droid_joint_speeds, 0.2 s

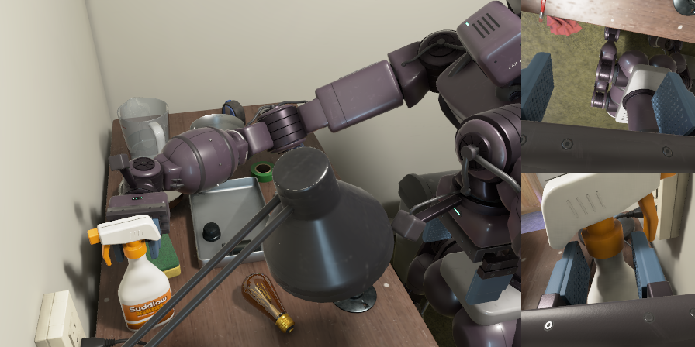R joints 101 31 -36 54 135 -54 99, 909 59 157, 8 100 0, 100 -8 0, 42. L joints 87 95 -13 142 117 -105 77, 502 264 248, 0 0 -100, 0 -100 0, 94. Torso joints 61. Camera 827 611 681, -17 -79 -59, -98 21 0

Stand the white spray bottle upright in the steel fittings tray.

[0.04, -0.08, -0.01, -0.06, -0.03, 0.03, -0.01, 0.56, 0.03, -0.03, -0.02, 0.00, 0.00, -0.02, 0.02, 0.00, 0.000]
